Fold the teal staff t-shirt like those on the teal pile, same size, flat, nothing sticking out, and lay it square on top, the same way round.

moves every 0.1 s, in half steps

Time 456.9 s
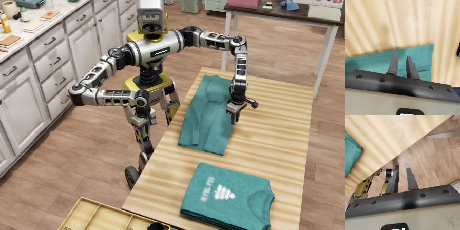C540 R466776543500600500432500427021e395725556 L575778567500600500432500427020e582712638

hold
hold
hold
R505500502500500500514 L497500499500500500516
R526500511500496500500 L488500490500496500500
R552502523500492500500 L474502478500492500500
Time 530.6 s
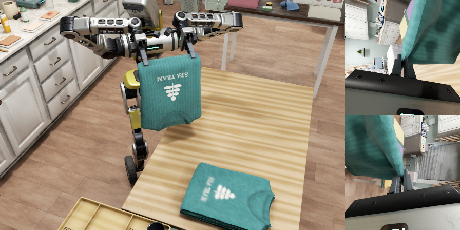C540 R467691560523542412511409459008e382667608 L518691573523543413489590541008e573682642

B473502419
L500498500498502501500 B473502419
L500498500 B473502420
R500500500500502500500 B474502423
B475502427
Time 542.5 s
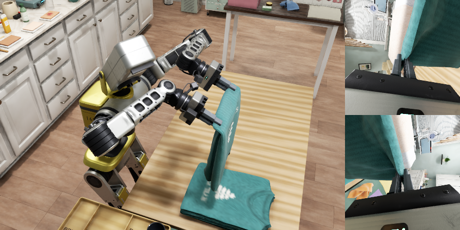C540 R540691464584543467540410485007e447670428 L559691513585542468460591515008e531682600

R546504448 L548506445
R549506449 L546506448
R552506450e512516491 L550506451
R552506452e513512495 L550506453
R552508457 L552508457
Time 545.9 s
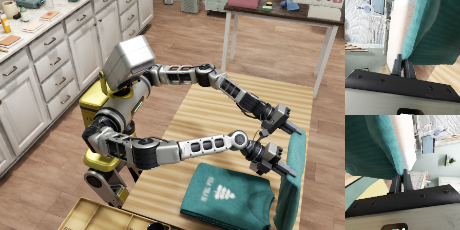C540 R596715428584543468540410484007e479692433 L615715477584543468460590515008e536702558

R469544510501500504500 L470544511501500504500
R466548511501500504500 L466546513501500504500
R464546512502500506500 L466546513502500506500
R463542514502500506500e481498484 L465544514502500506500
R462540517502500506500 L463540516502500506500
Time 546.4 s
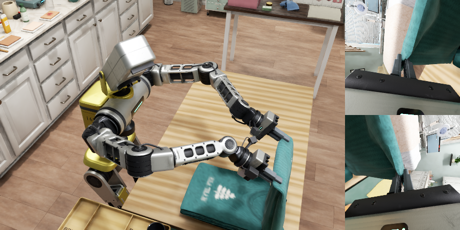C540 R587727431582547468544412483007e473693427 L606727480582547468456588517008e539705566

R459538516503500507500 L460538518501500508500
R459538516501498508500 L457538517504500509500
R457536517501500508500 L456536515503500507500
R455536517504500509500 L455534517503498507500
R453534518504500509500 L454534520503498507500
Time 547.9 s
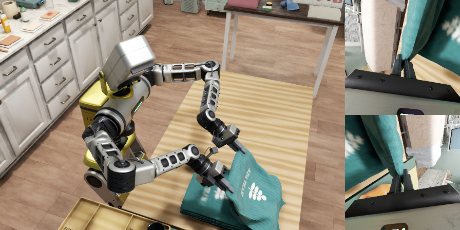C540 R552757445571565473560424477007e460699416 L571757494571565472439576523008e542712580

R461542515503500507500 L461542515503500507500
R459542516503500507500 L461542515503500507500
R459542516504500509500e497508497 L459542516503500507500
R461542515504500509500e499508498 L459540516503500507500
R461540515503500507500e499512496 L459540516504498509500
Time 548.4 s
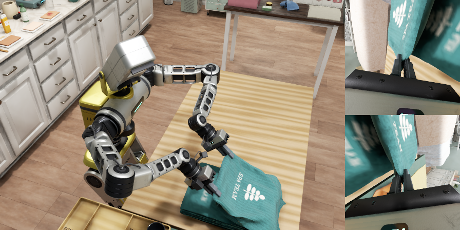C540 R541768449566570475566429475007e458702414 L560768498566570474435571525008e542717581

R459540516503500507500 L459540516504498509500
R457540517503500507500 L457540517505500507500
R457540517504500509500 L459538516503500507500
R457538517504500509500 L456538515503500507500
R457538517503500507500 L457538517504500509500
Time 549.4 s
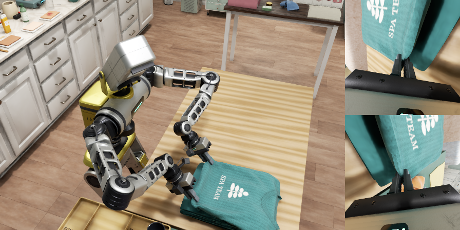C540 R522785456558578478573438472007e457712412 L540785505558579478426562528008e542726580

hold
hold
hold
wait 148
R494504502 L496504501
R491508504 L491508504
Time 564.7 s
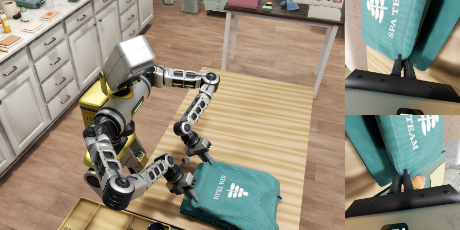C540 R521785457558579478573438471007e457712412 L540785506558579478426562528008e542726580

R485512506 L485512506
R481514507 L481514507e500500494
R479514508 L479514508e500502496
R478514509 L479512508
R478512509501500502500 L476512509501500502500
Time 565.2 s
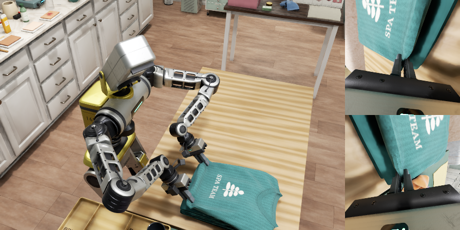C540 R517789458558579478573438471008e457715411 L536789507558579478426562528008e542728578

R478512509 L478512509501500504500
R481510507501500504500 L481510507
R485508506 L485508506
hold
L496506501501500504500
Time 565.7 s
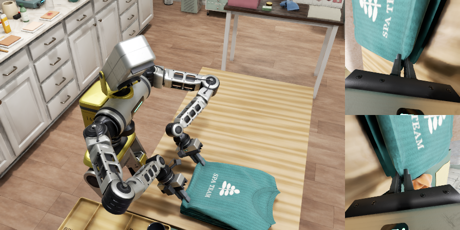C540 R513790460557579478574439471008e456717411 L532790509557579478426562528008e541730577

hold
hold
hold
R496498501500500504518 L496498501501500504517
R493492503500500506500 L494490502502500506500
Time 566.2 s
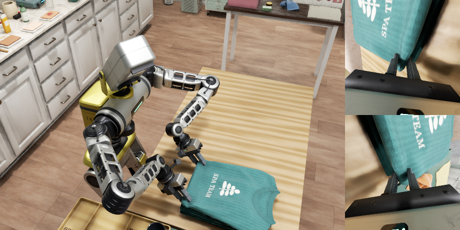C540 R512790460556580478575440471026e456717411 L531790509556580479425560528026e541730577

R489486504504498509500 L491484505504500509500
R487482505505500513500 L486482508505500513500
R479484508506500517500 L479484508506500517500
R476484511508500521500e493472498 L475484507508500521500
R476484509509500522500e494470502 L476484509509500522500
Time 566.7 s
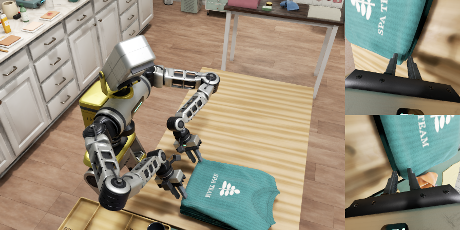C540 R507786462544588483583453468026e454711411 L526786511544588483417547531025e542727579

R479482508509500522500e491472499 L479482508509500522500
R485480506507500519500e491478499 L485480506507500519500
R489478504506500515500e494480502 L489478504506500515500
R493476503506500515500 L493476503506500515500
R494476502505500513500 L494474502505500513500
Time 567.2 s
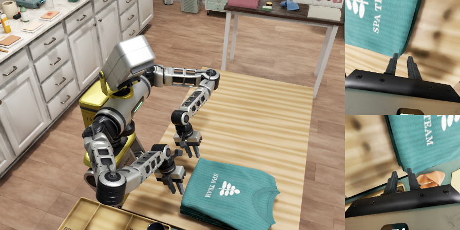C540 R504780463529595489589469466026e452705411 L523780512529595489411531534025e542723581

R496478501504500511500 L496478501504500511500
R498484501503500507500 L498486501503500507500
R500492500501500504500 L500492500
L500498500
hold
hold
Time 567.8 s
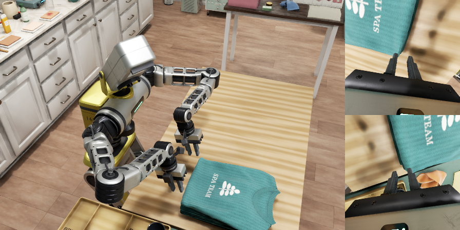C540 R503777464524597491590474466026e451703411 L522777512524597490410526534025e542722581

hold
R507484491506500498500 L511484502495500504500
R516466479514500497500 L527466504490500506500
R526452467519500495500 L541450506482500509500
R534444459523500493500 L550442507476500511500
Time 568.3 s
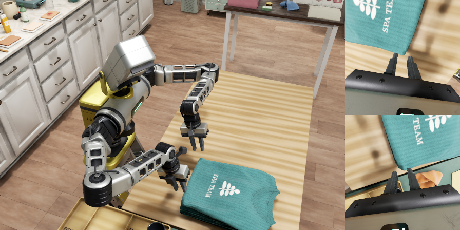C540 R507769458527596501590475463026e443704409 L528769513519596481408524532025e542720590

R538442455527500492500 L559444509473502513500
R542446454529500491500 L564450510473502513500
R543452451531500490500 L566456511471500513500
R545454450531498490500 L568460510469500514500
R545456449531498490500 L572462513467502515500
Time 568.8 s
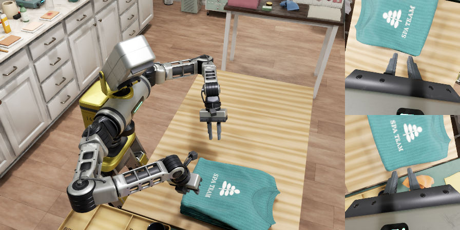C540 R519755445535590528588479457026e432707407 L546756516507589455406521526025e538721610

R548458447530500489500e500502500 L574464514467502515500
R550464446530500489500 L577466516469500514500
R550466446531498490500 L575472516471500513500
R539476457525498493500 L563482514474500510500
R529484470515500494500 L545490511481500507500
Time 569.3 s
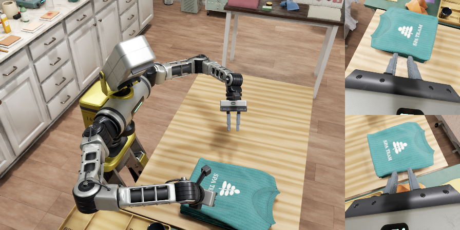C540 R531746432541576550587484453026e436709407 L565749521497574433404516522025e534726619

R514492486507500497500 L522494507
L507498502498500501500
hold
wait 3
L499500498
hold
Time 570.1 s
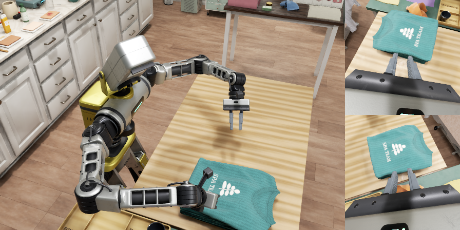C540 R532746431542575551587484453026e437709407 L567748521496573431404515522025e533727619

L499500498
hold
hold
hold
R490496508496502500540 L487494505501500497540
R477490519491502499540 L472490511504498494540
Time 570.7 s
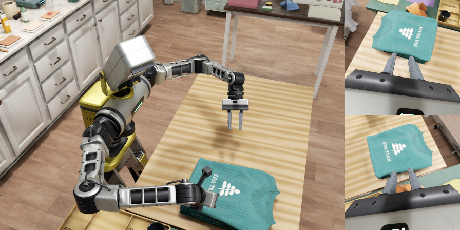C540 R531745432542576549586483452046e436709407 L565748521497573432404516522048e533727619

R463482531487504499540 L457482517507496491540e485478529
R455478539482504498519 L448480520509494490516
R451478540482504498500 L445478523510494488500
R451478540482506498500 L445478523510496488500
R451476540483506500500 L444476522509496490500
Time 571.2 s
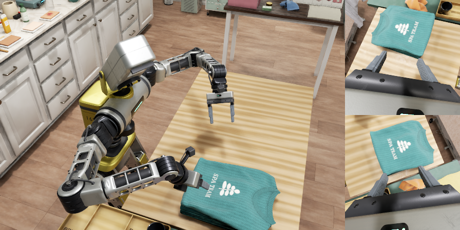C540 R518739443546582535583474452080e425708407 L550742527508578439405525519079e529721627

R451476540483504500500 L444476522509496490500
R452478542482504498500 L446478521510494488500
R455478539482504498500 L448478520509494490500
R463482531485502501500 L457482517508496493500
R474488523490502502500 L470488511506498493500
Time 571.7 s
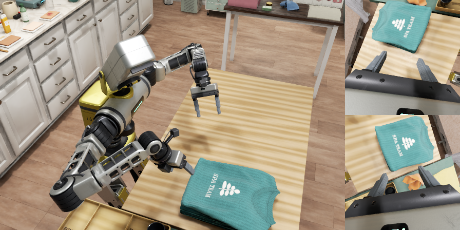C540 R507734452547586520582466453080e420707407 L537736532519582445407533516079e527716630

R489494511 L485494506
R497498503
R500500500
hold
hold
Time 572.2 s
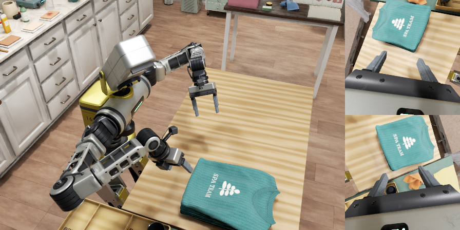C540 R506733453547586519581465454080e420706407 L536736533520582446407533517079e527715630

hold
hold
hold
hold
hold
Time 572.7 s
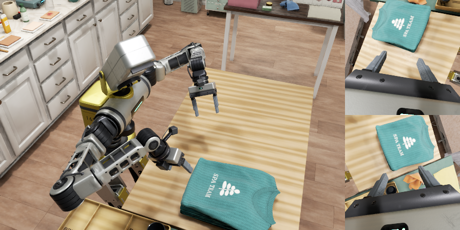C540 R506733453547586519582465454080e420706407 L536736532520582446407533517079e527715630

done
